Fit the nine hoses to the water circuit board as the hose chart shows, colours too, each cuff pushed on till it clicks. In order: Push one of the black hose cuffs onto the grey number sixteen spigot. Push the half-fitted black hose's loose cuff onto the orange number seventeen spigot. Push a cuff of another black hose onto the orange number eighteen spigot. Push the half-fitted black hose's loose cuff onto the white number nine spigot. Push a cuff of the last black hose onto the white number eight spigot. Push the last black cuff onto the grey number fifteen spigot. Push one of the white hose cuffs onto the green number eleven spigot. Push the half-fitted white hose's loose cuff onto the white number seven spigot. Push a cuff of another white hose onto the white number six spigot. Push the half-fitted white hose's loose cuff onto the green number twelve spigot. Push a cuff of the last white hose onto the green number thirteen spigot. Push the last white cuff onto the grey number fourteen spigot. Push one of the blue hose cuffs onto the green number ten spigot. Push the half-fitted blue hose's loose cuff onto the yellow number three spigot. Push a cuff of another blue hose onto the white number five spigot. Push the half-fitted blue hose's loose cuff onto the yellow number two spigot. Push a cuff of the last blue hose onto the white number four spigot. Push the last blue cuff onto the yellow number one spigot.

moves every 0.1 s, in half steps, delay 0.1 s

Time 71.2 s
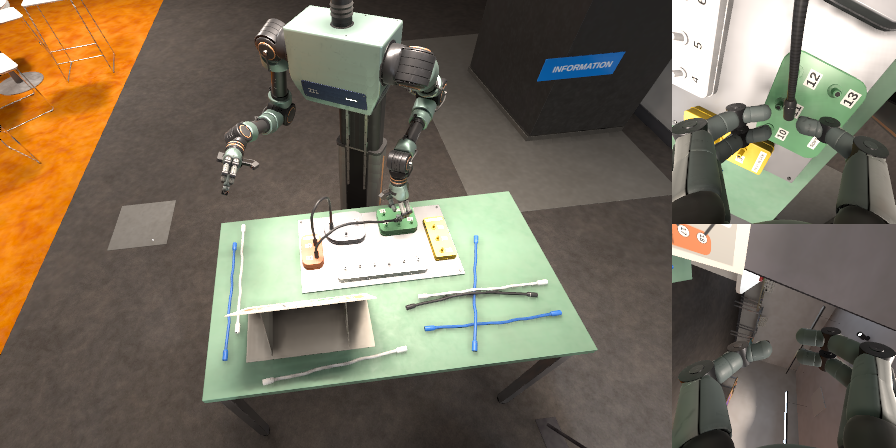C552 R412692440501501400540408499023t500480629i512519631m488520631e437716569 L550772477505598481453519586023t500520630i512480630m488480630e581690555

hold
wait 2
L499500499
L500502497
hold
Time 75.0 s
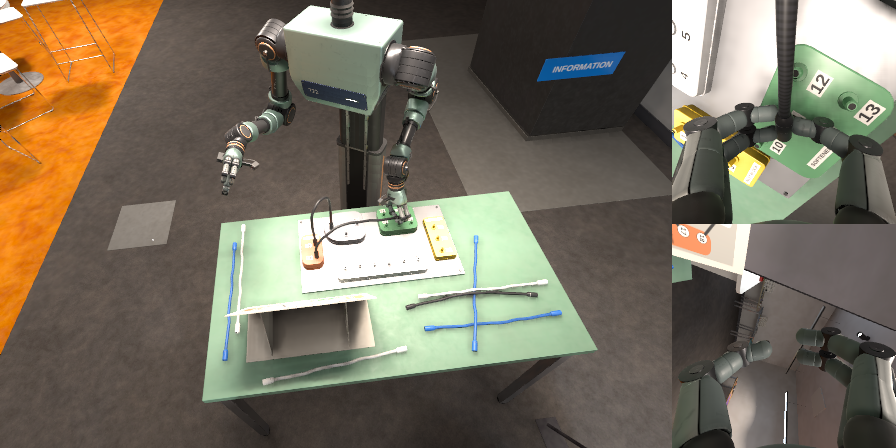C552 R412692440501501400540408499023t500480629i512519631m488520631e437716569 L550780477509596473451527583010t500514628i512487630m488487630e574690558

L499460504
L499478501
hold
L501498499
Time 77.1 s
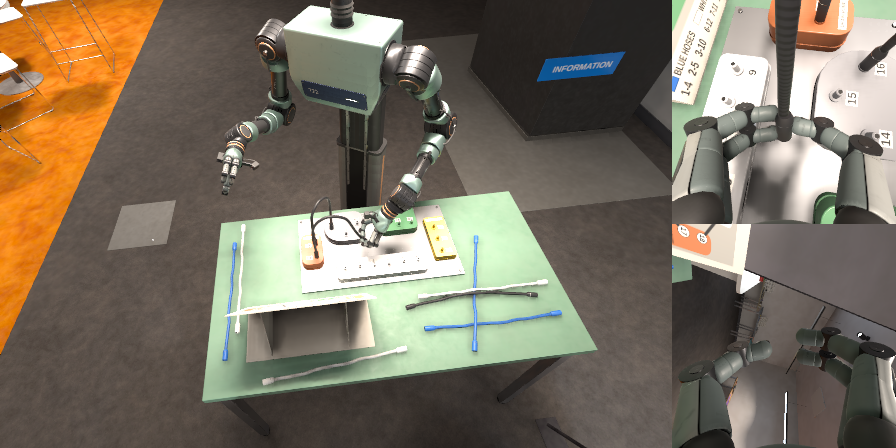C552 R412692440501501400540408499023t500480629i512519631m488520631e437716569 L513776447438576481478506597010t500515629i512487630m488487630e587707524

L456492438497512538500
L461492442497510538500
L464490445496508537500
L470490450494508536500
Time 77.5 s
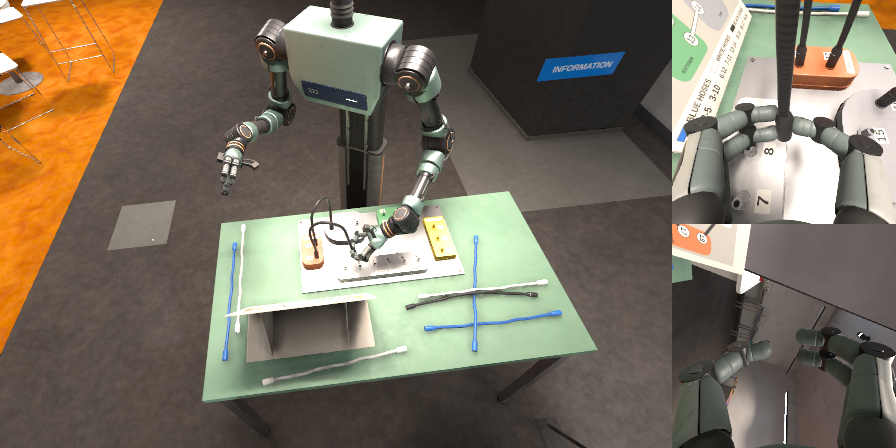C552 R412692440501501400540408499023t500480629i512519631m488520631e437716569 L503775435419557487486503599010t500515629i512487630m488487630e583712509

L476490459496506531500
L482494470495504526500
L488494481495502517500
L493496490
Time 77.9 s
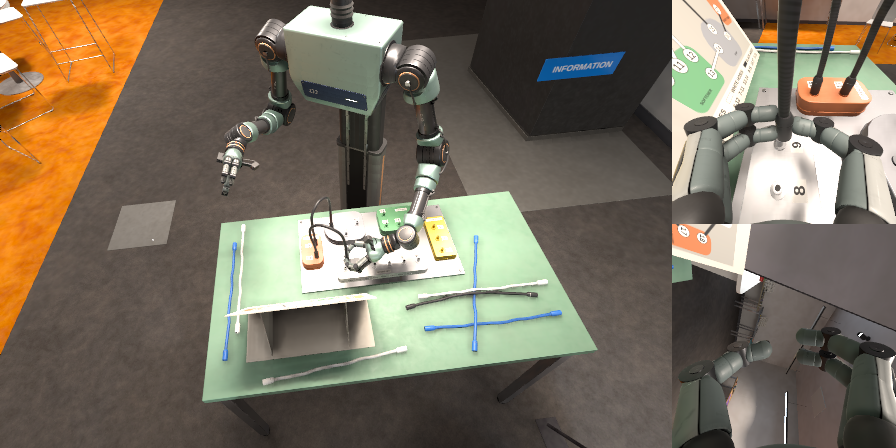C552 R412692440501501400540408499023t500480629i512519631m488520631e437716569 L498773426408537489490503599010t500515629i512487630m488487630e577715498

L497496500500500503500
L500498503
L500498503500500500500
L501502501
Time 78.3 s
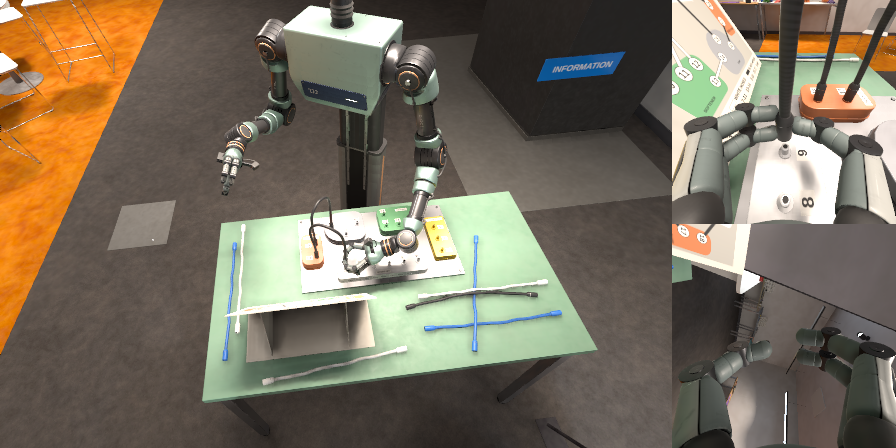C552 R412692440501501400540408499023t500480629i512519631m488520631e437716569 L497772424406533489490504599010t500515629i512487630m488487630e575715496

L499516504
L497530506501500499500
L497530506
L500522503500500497500
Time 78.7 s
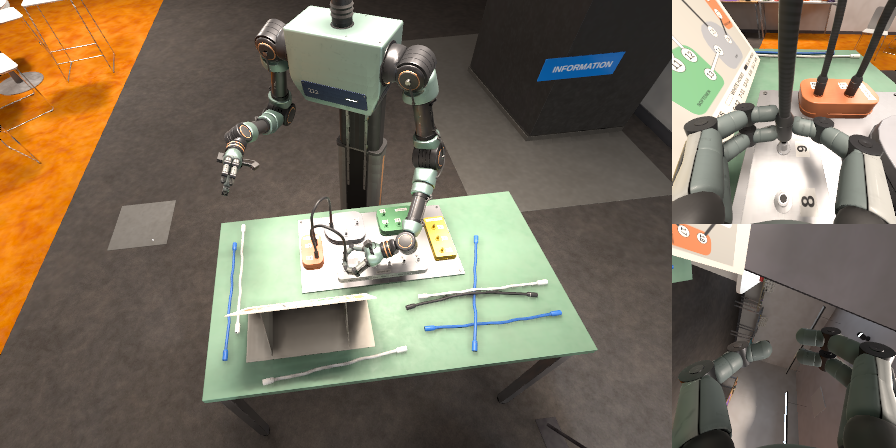C552 R412692440501501400540408499023t500480629i512519631m488520631e437716569 L496776425406533489490503599010t500515629i512487630m488487630e574716496

L501514501
L501512501
L500514503
L499514501
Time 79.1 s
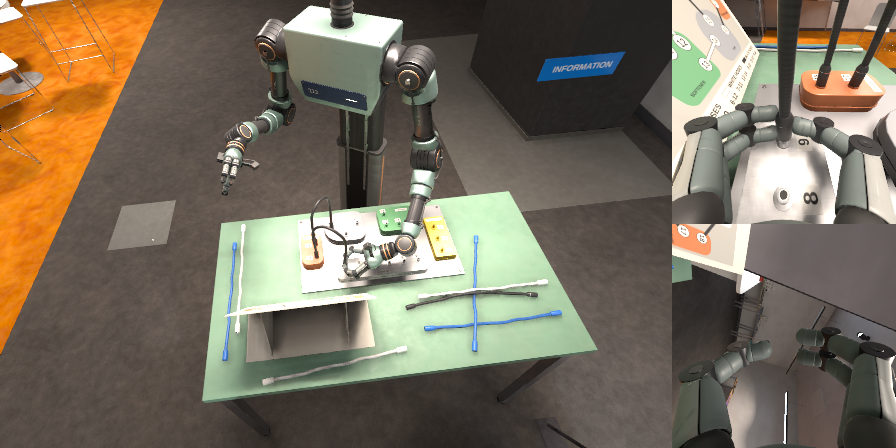C552 R412692440501501400540408499023t500480629i512519631m488520631e437716569 L496780425406534489490504599010t500515629i512487630m488487630e572716494

L500518503
L500522503
L500524503
L503526503
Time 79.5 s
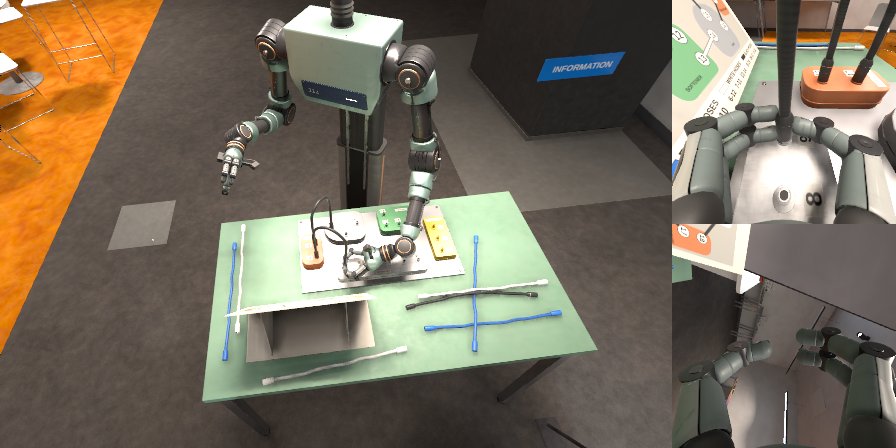C552 R412692440501501400540408499023t500480629i512519631m488520631e437716569 L496782425406533489490504599010t500515628i512487630m488488630e570716492

L503522503
Lt500486491i500513493m500512494
L503512503
L503504503
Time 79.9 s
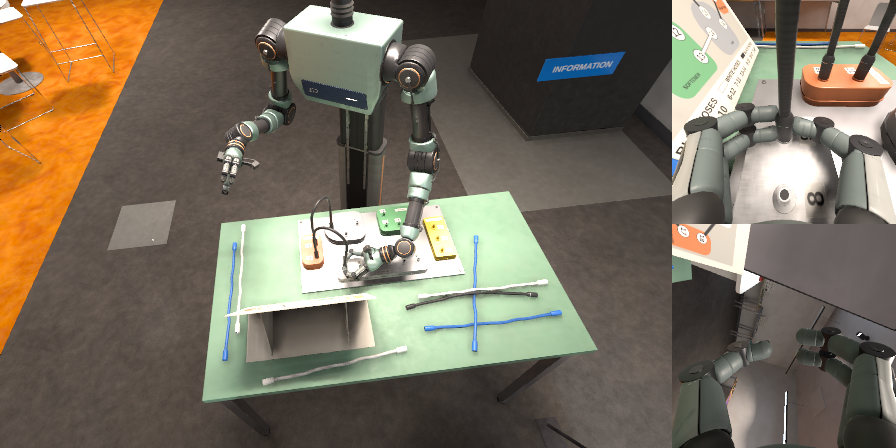C552 R412692440501501400540408500023t500480629i512519631m488520631e437716569 L496783425406533489490504599010t500515628i512487630m488488629e569716491

L503498503
L503496503
L503494503
hold
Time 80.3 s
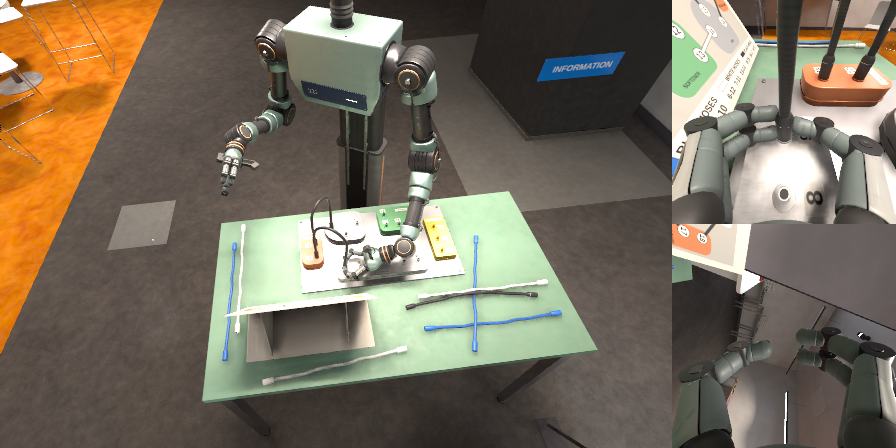C552 R412692439501501400540408499023t500480629i512519631m488520631e437716569 L496783425407534489490504599010t500515628i512487630m488487630e570716493

hold
Lt500489494i500510495m500510495
Lt500496498i500504498m500504498
Lt500501500i500499500m500499500
L500496503t500502500i500498500m500498500
Lt500503500i500497500m500497500
Lt500504500i500497500m500496500
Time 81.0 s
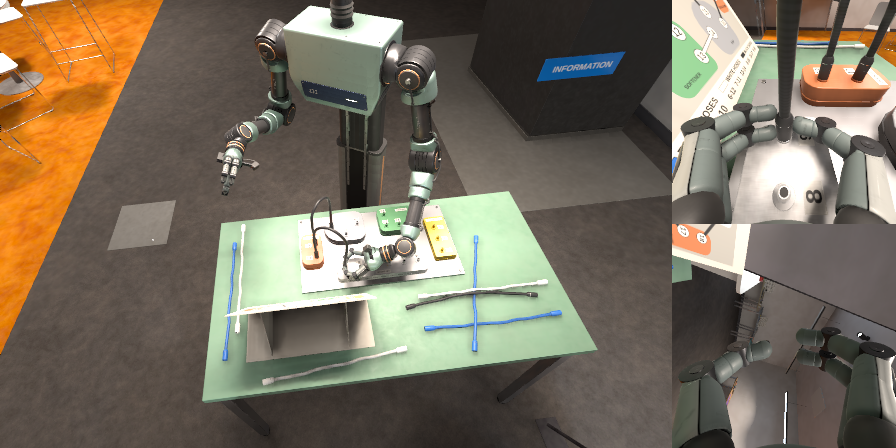C552 R412692440501501400540408499023t500480629i512519631m488520631e437716569 L496783425407534489490504599014t500517629i512485631m488485631e570716493

Lt500504500i500496500m500495500
Lt500502500
Lm500498500
hold
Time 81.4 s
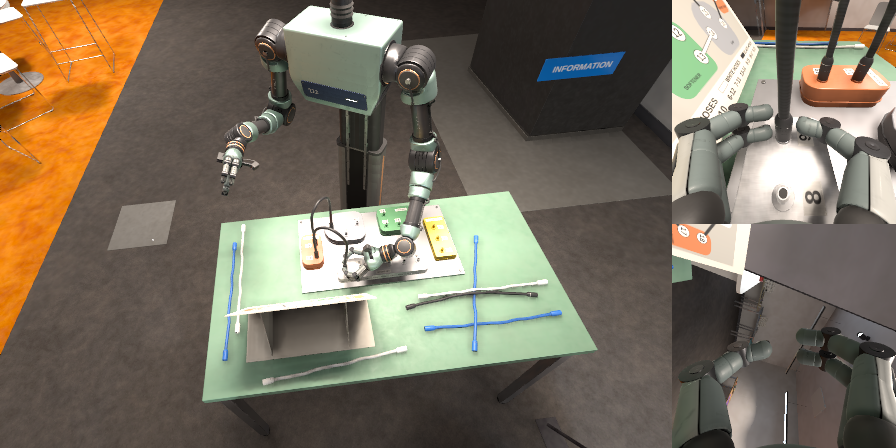C552 R412692440501501400540408499023t500480629i512519631m488520631e437716569 L496783425407534489490504599022t500520629i512481631m488481631e570716493

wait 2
L503498503
L513494504
L527490503
L544484505
L553476505497502500500
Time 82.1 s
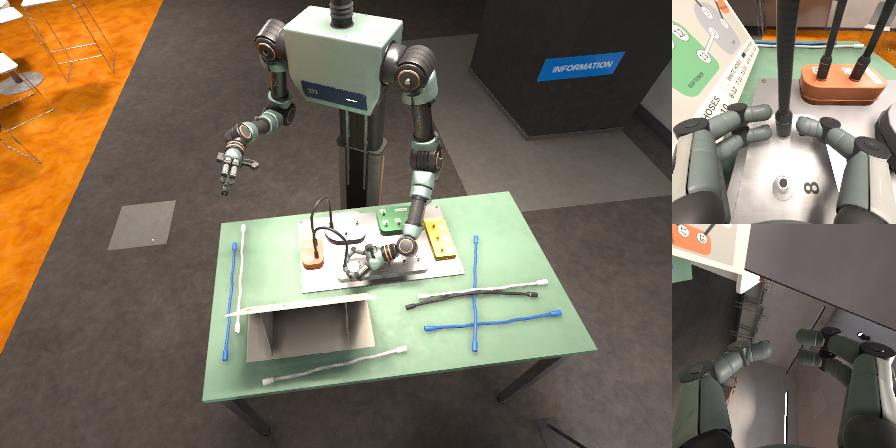C552 R412692440501501400540408499023t500480629i512519631m488520631e437716569 L499782425407534489490504599022t500520629i512481631m488481631e572716493

L547470502489510498500
L534468496480520495500
L521470492474524493500
L515472489471526493500
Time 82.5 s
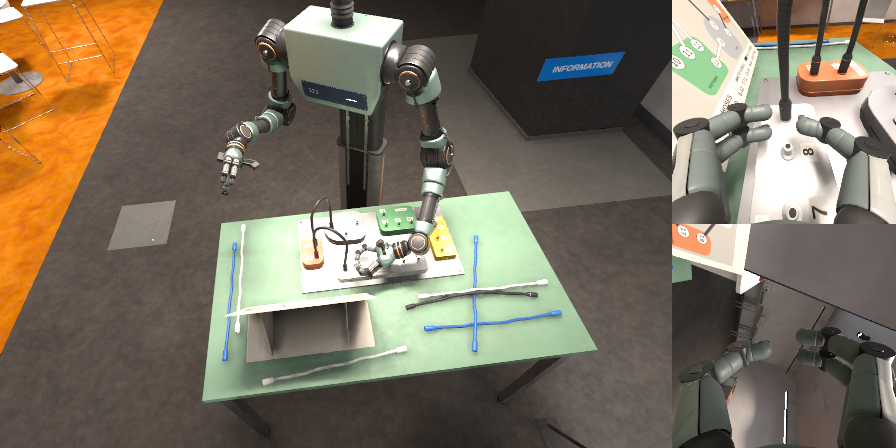C552 R412692440501501400540408499023t500480629i512519631m488520631e437716569 L508777425407535493497511599022t500520629i512481631m488481631e581713493

L515476492471526493500
L517480494470526491500
L517482494470524491500
L515484492470524491500
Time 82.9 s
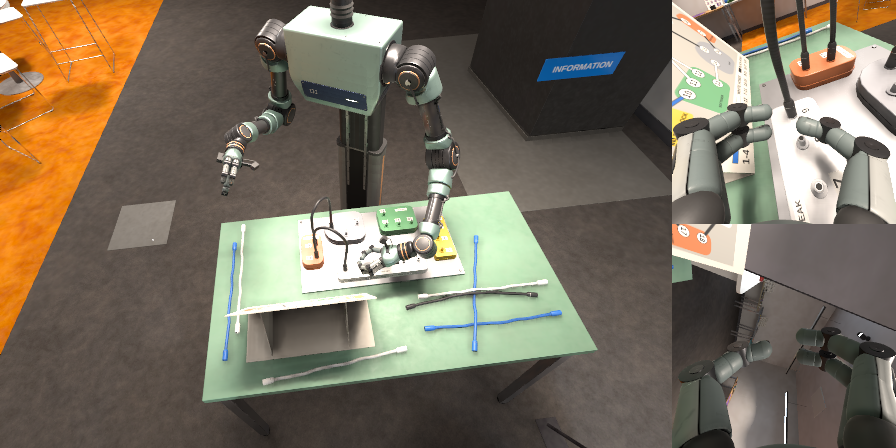C552 R412692440501501400540408499023t500480629i512519631m488520631e437716569 L511772423408540502516530594022t500520629i512481631m488481631e584711489

L515490492473524491500
L515492492473526491500
L517494494471526493500
L517496494471524493500
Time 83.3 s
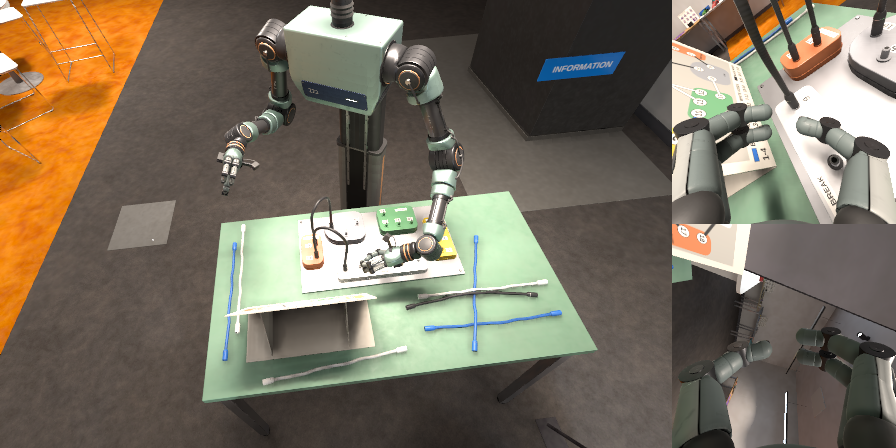C552 R412692440501501400540408499023t500480629i512519631m488520631e437716569 L515770421412547509534547582022t500520629i512481631m488481631e586710486

L517498494471524493500
L518500492470524491500
L517502491470524494500
L515504492470526494500
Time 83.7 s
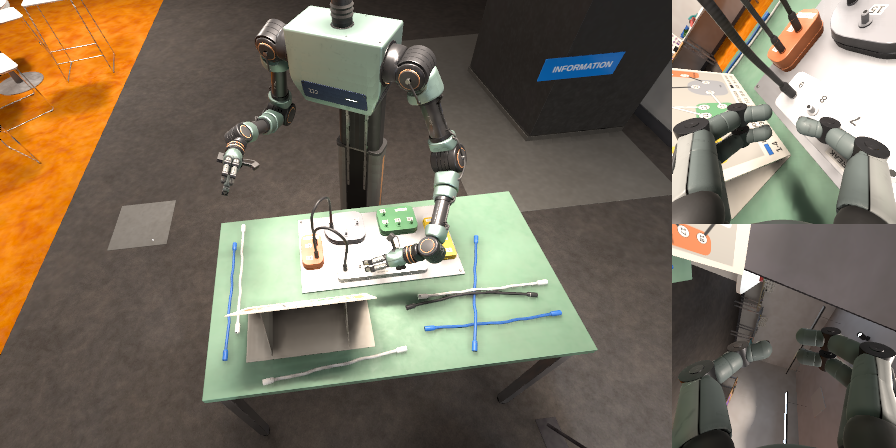C552 R412692440501501400540408499023t500480629i512519631m488520631e437716569 L518770420417554514549560563022t500520629i512481631m488481631e587709483

L515508492470526494500
L517510491471524493500
L515508492476522494500
L514506494479520497500
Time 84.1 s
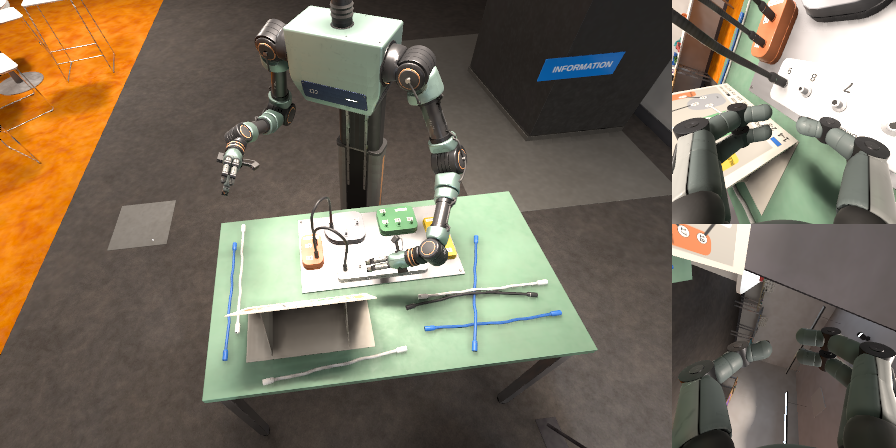C552 R412692440501501400540408499023t500480629i512519631m488520631e437716569 L521772418422560516561569540022t500520629i512481631m488481631e587708480

L510506495483516498500
L507506495487512496500
L504502498491508498500
hold
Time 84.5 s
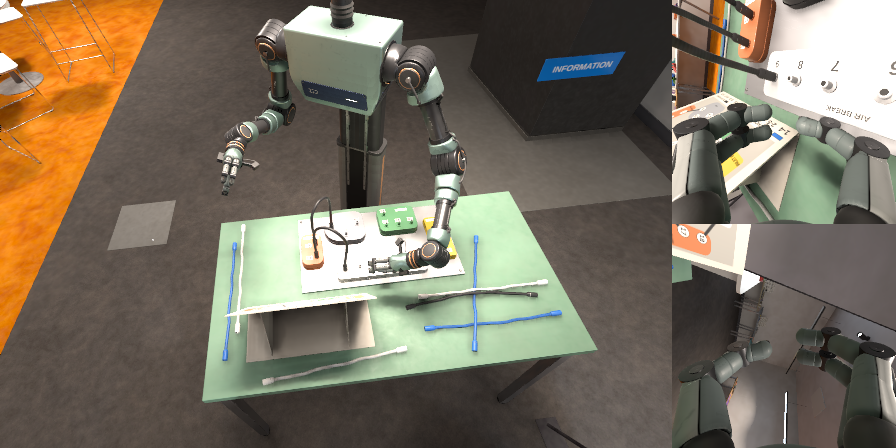C552 R412692440501501400540408499023t500480629i512519631m488520631e437716569 L524774416425564517566571523022t500520629i512481631m488481631e586708478

L500498503500500500500
hold
hold
L500498503 B502509500
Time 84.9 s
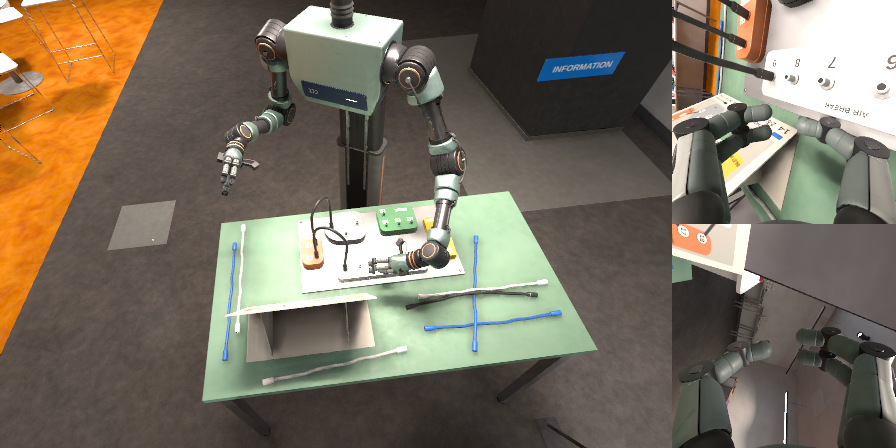C552 R412692440501501400540408499023t500480629i512519631m488520631e437716569 L524774416426564518567571522022t500520629i512481631m488481631e586708478

B505524501
B507538501
B508542501
B506534501
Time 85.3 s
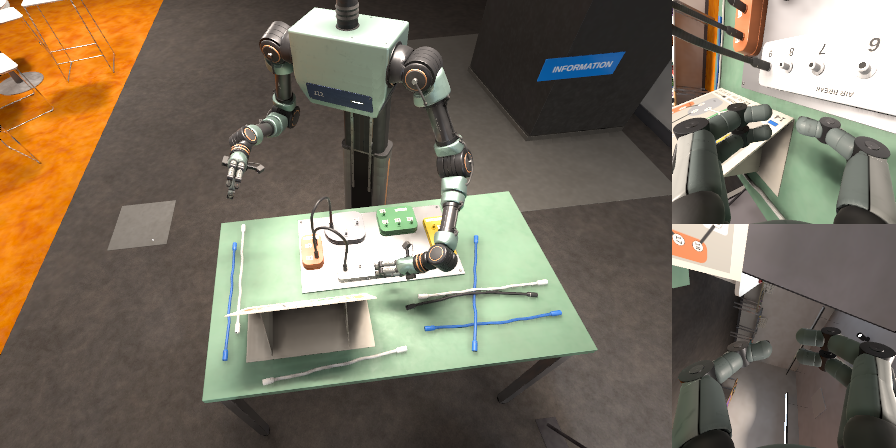C552 R419692434501501400539408500023t500480629i512519631m488520631e444716564 L531774411426565517567571522022t500520629i512481631m488481631e592708473

B504518501
hold
hold
hold
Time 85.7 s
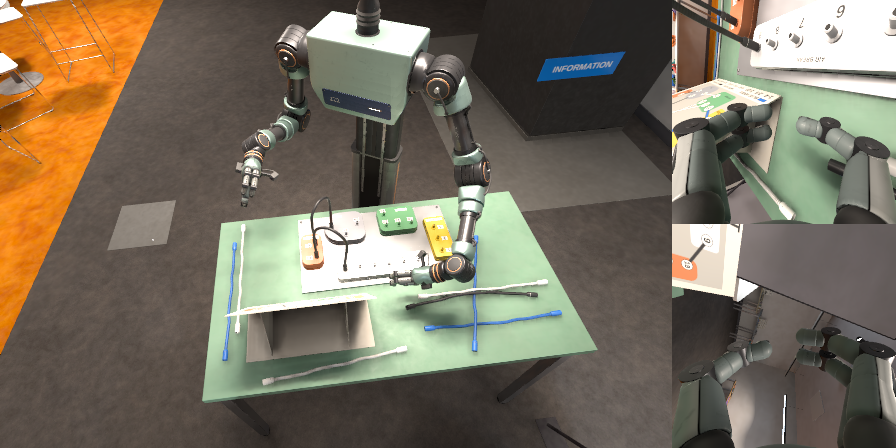C552 R428692428501501400540408499023t500480629i512519631m488520631e451716559 L539775405425564517566571522022t500520629i512481631m488481631e601708468

hold
hold
hold
hold
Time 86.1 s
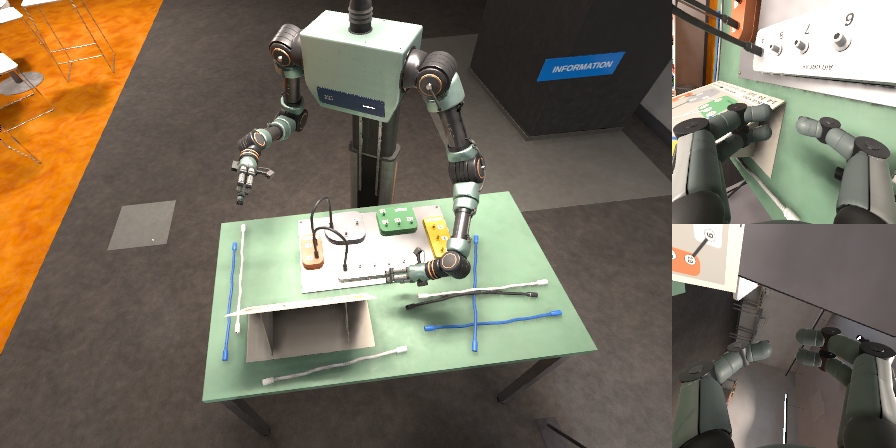C552 R426692429501501400540408499023t500480629i512519631m488520631e451716559 L538774406425564517567571522022t500520629i512481631m488481631e599708468

hold
hold
hold
R501498501 L504500498493506499500t500502500i500498499m500498500
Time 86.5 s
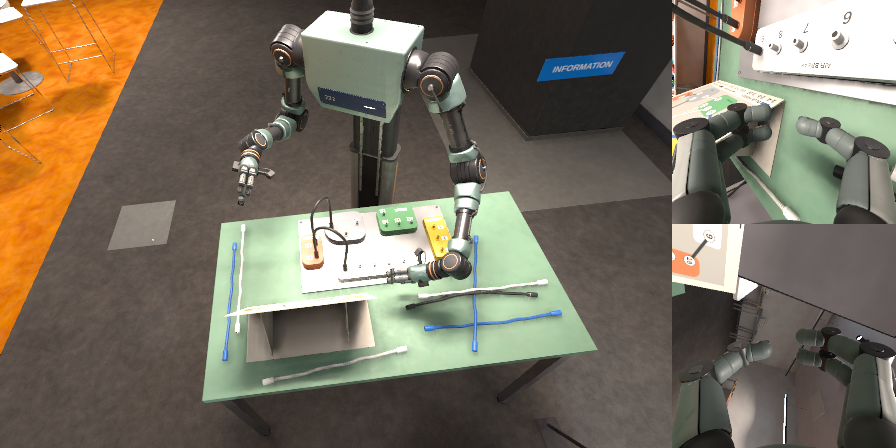C552 R426692429501501400540408499023t500480629i512519631m488520631e451716559 L538774406426564517567571522022t500520629i512481631m488481631e600708468

L510504495486512498500
L514504494481518496500
L514504494479520494500i500499500
L514504494476524494500
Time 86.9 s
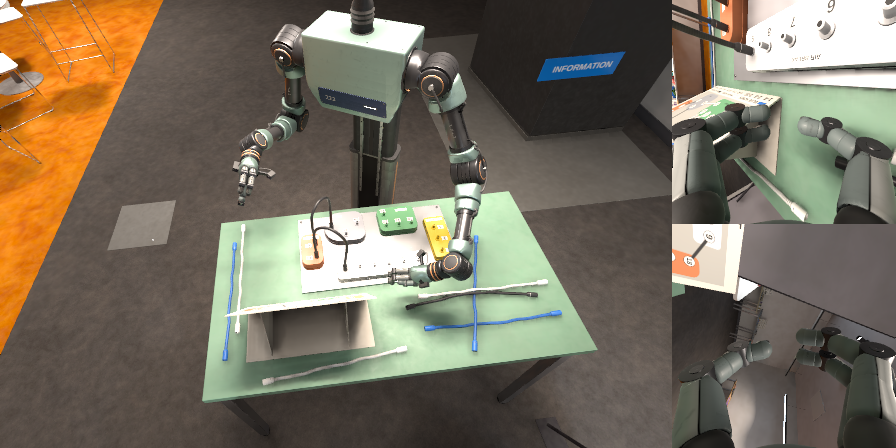C552 R427692429501501400540408499023t500480629i512519631m488520631e451716559 L540775405428567518569572509026t500522629i512479630m488479631e600708467

L514506494473526494500
L515506492471528493500
L517506491471528493500
L518508489471528493500
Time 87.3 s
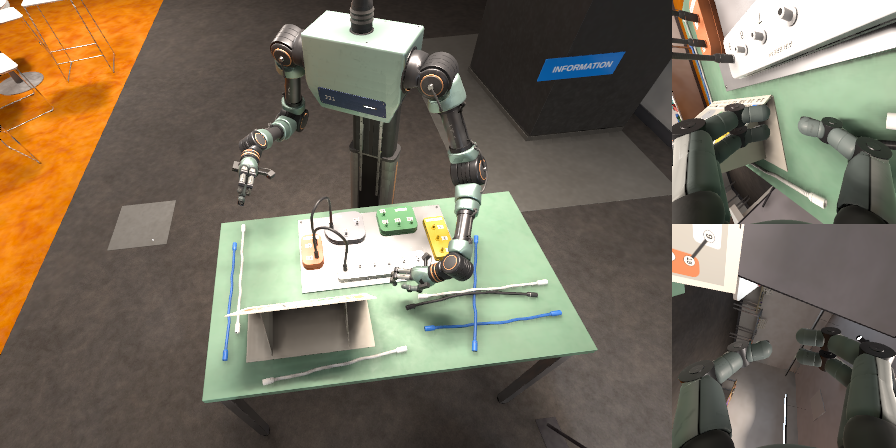C552 R426692429501501400540408499023t500480629i512519631m488520631e451716559 L543777403435574517572567482026t500522629i512479630m488479631e600707466

L517508491473528494500
L515506489473528494500
L515506489471528493500
L517508491471528493500
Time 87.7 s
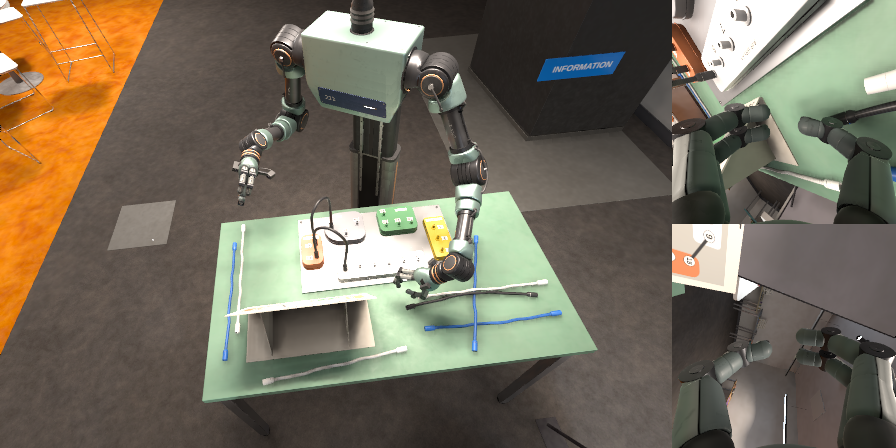C552 R426692429501501400540408499023t500480629i512519631m488520631e451716559 L547779400441580514568558455026t500522629i512479630m488479631e600707465

L515508492473530494500
L515508489473530494500
L515506489474528493500
L515508489473528491500
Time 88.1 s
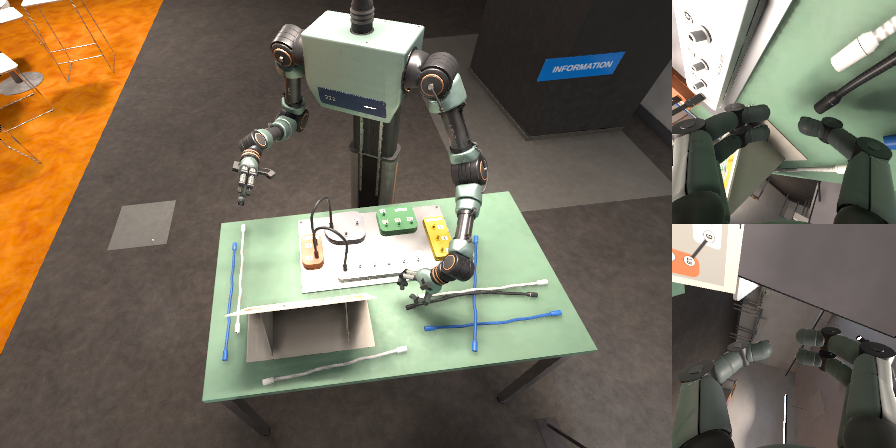C552 R426692429501501400540408499023t500480629i512519631m488520631e451716559 L550781397447584510558544432026t500522629i512479630m488479631e600707465

L515506489474530493500
L515506489474530493500
L517506488474528493500
L515508489476526491500
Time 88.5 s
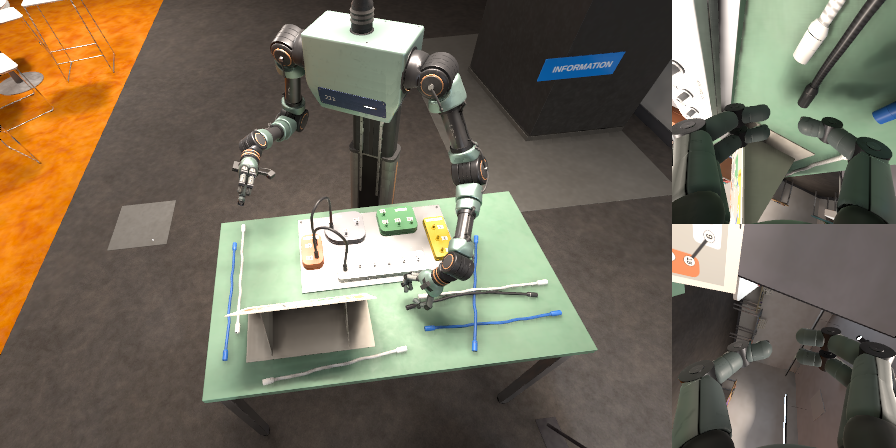C552 R426692429501501400540408499023t500480629i512519631m488520631e451716559 L554783395453588504544527414026t500522629i512479630m488479631e600707466

L511506491480524492500
L508504494484518494500
L506502497489514498500
L504500498493508499500
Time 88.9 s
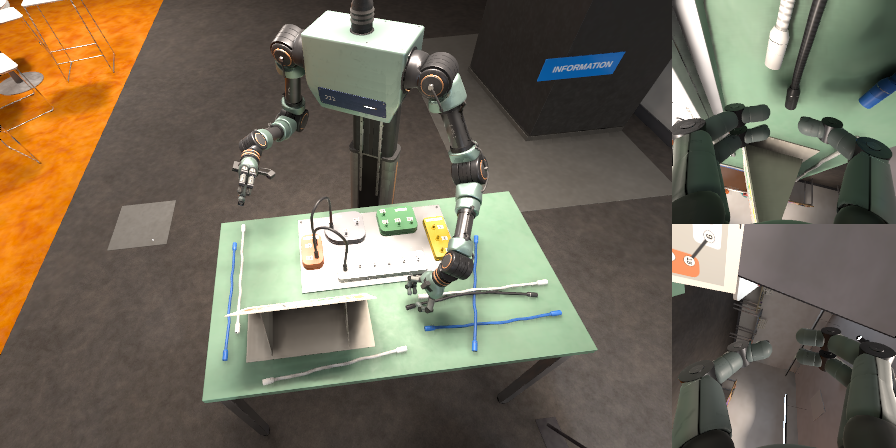C552 R426692429501501400540408499023t500480629i512519631m488520631e451716559 L556784393458591499531514406026t500522629i512479630m488479631e601707466

hold
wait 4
L502496504
hold
hold
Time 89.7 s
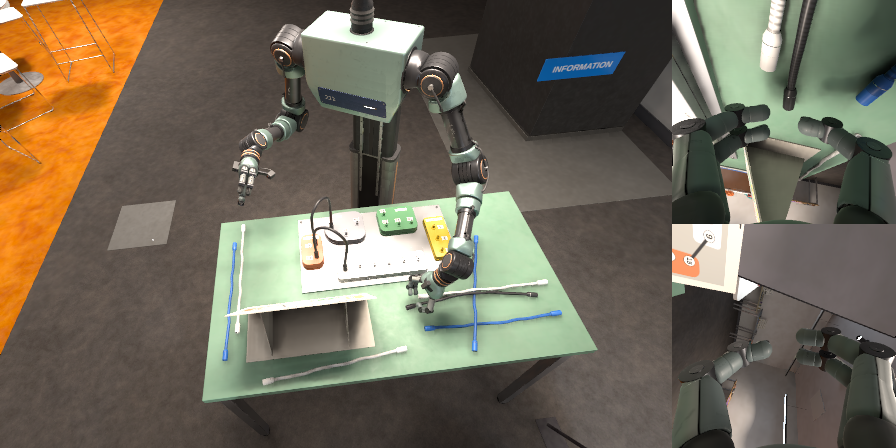C552 R426692429501501400540408499023t500480629i512519631m488520631e451716559 L556785392458591498529512405026t500522629i512479630m488479631e601707467

hold
L496512502
L492526500500502500500
L490534499501504499500
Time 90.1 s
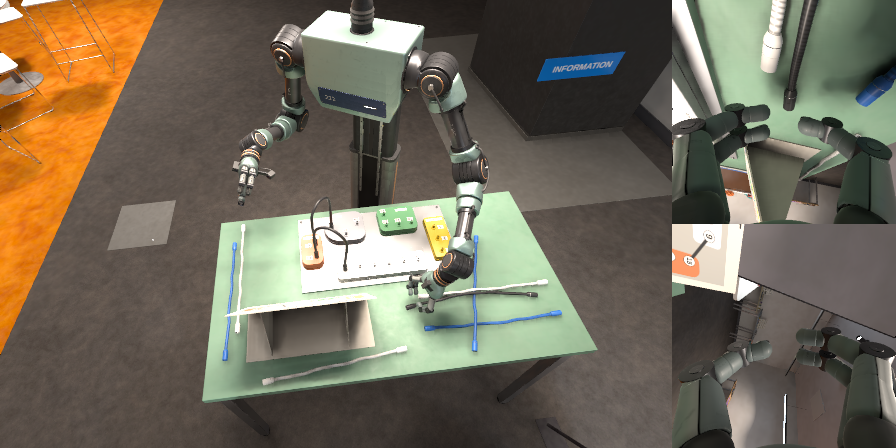C552 R427692429501501400540408499023t500480629i512519631m488520631e451716559 L556785392458591498529511405026t500522629i512479630m488479631e600707467

L491534498
L493534502499502499500
L496528502
L497518503
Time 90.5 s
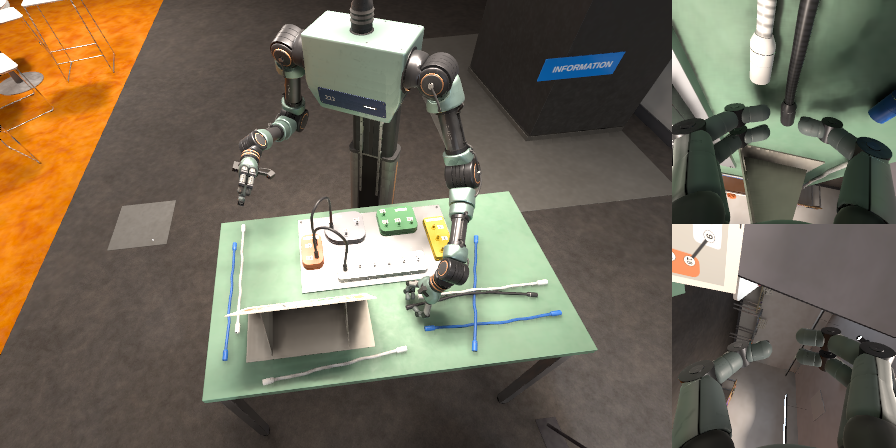C552 R426692429501501400540408499023t500480629i512519631m488520631e451716559 L555793392458591500527512404026t500522629i512479630m488479631e594709464

L499512501
hold
hold
hold
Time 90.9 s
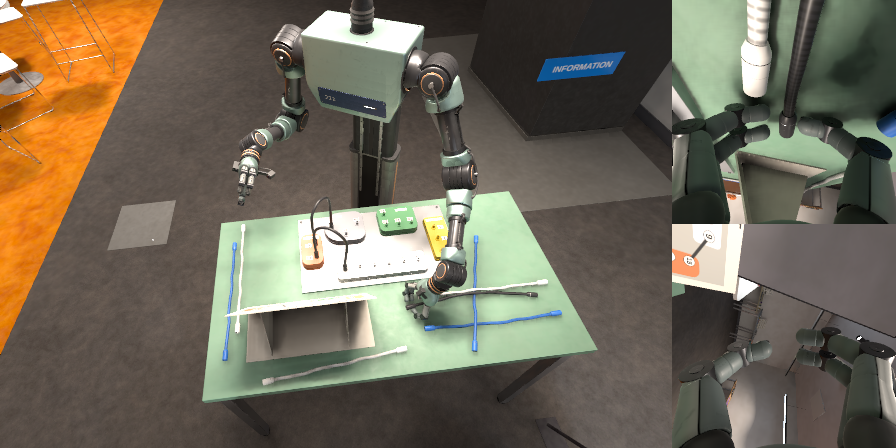C552 R426692429501501400540408499023t500480629i512519631m488520631e451716559 L554796392458591499527511404026t500522629i512479630m488479631e592710464

Lt500495500i500505500m500505500
hold
Lm500505500
Lt500497500i500505500m500505500
Li500505500m500505500
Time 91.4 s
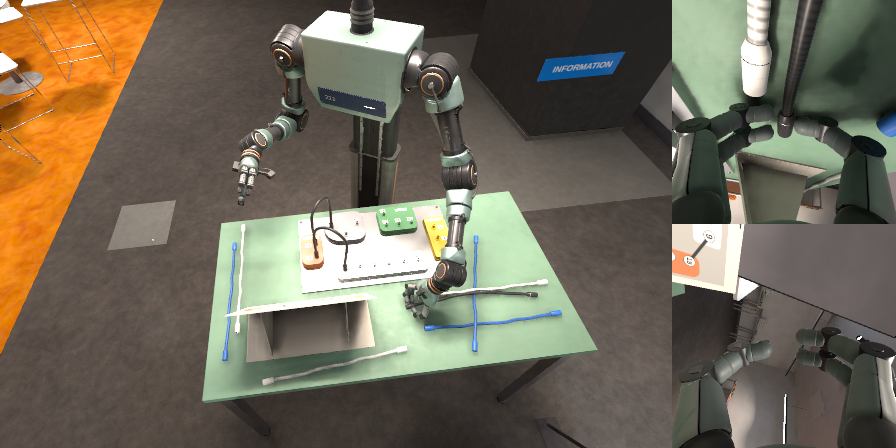C552 R426692429501501400540408499023t500480629i512519631m488520631e451716559 L554796392459591499527511404018t500518629i512483630m488483631e592710464

Lt500497500i500505500m500505500
Lt500502500i500500501m500505500
Lt500501500i500501500m500501500
Lt500495497i500504497m500504497
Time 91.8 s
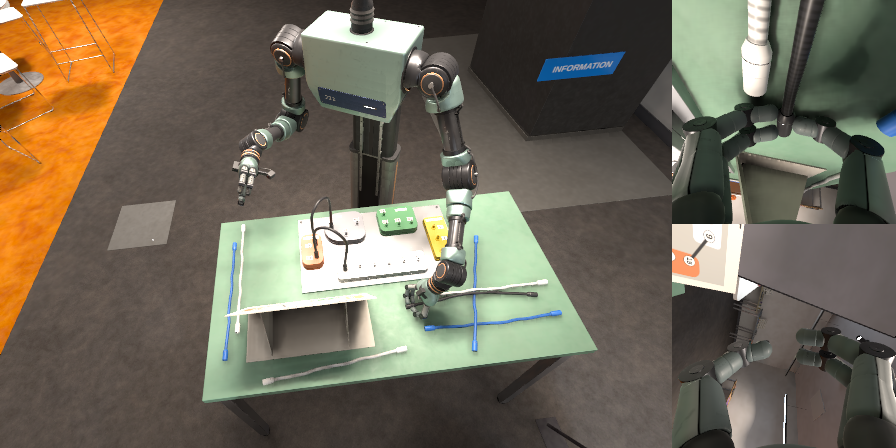C552 R426692429501501400540408499023t500480629i512519631m488520631e451716559 L554796392459591499527511404013t500517629i512487631m488488631e592710464

Lt500488494i500509495m500508495
Lt500484491i500512493m500511493
Lm500512493
L500494503t500488493i500509496m500511494
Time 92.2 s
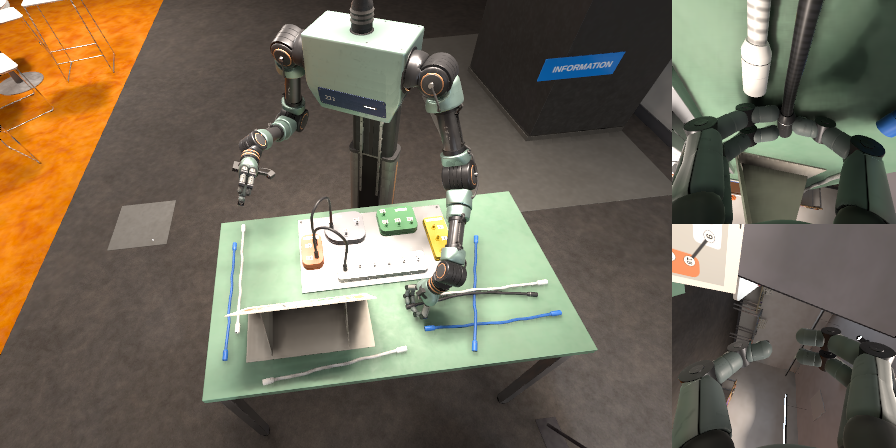C552 R426692429501501400540408499023t500480629i512519631m488520631e451716559 L554796392459591499527511404011t500516629i512488630m488488631e592710464

L501486501t500489494i500508497m500510495
L504472501
L507456501
L507450501
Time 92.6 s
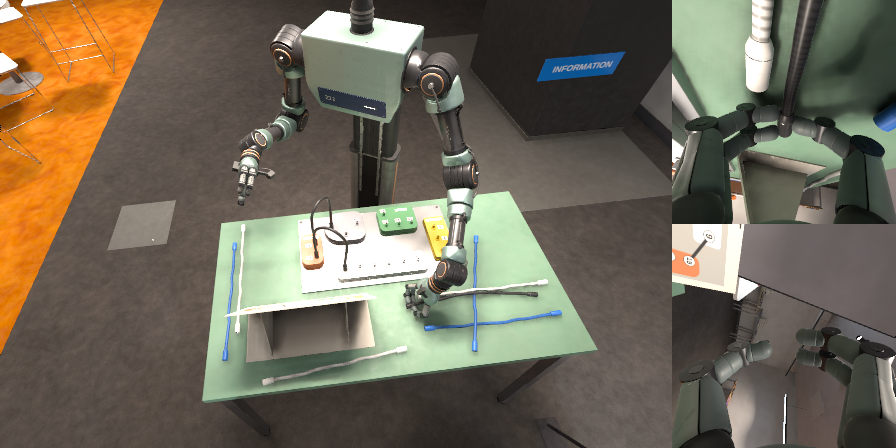C552 R426692429501501400540408499023t500480629i512519631m488520631e451716559 L555794392459591499527511404011t500516629i512488630m488488631e594709464

L506454503
L504466501
L503484503
hold
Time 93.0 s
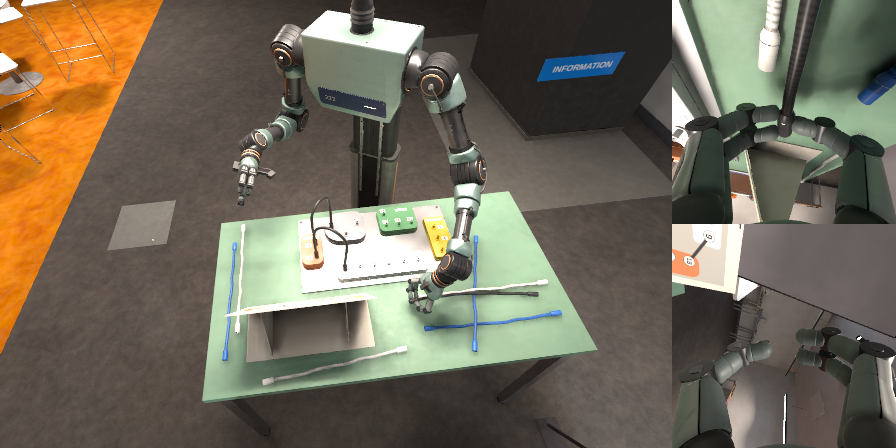C552 R427692429501501400540408499023t500480629i512519631m488520631e451716559 L556785392459591499527511404010t500516629i512488630m488488631e600707466

hold
hold
hold
hold
